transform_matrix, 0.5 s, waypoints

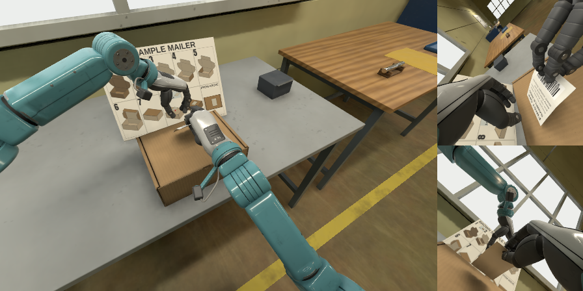R 520 70 1016, 74 42 -53, 46 27 85, 0, tips 16 42 123, 22 52 125, 4 54 125. L 609 122 989, 3 2 -100, -69 73 -1, 24, tips 15 -28 125, 21 -66 126, 4 -67 126. Base. Head 0 48. Camera 154 0 1343, 67 0 -74, 0 -100 0
right matrix: -0.496 0.460 0.737 0.520 0.869 0.265 0.418 0.070 -0.003 0.848 -0.531 1.016; gripper: 0.000; thumb: 0.016 0.042 0.123; index: 0.022 0.052 0.125; middle: 0.004 0.054 0.125
left matrix: -0.726 -0.687 0.033 0.609 -0.686 0.727 0.016 0.122 -0.035 -0.011 -0.999 0.989; gripper: 0.024; thumb: 0.015 -0.028 0.125; index: 0.021 -0.066 0.126; middle: 0.004 -0.067 0.126
base: 0.000 0.000 0.000
head: 0.001 0.840

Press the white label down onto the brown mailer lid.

right matrix: -0.488 0.462 0.741 0.512 0.873 0.261 0.412 0.065 -0.003 0.848 -0.530 0.962; thumb: 0.016 0.049 0.121; index: 0.020 0.045 0.122; middle: 0.005 0.049 0.122
left matrix: -0.727 -0.686 0.033 0.581 -0.686 0.727 0.015 0.104 -0.034 -0.011 -0.999 0.955; thumb: 0.015 -0.027 0.125; middle: 0.004 -0.066 0.125
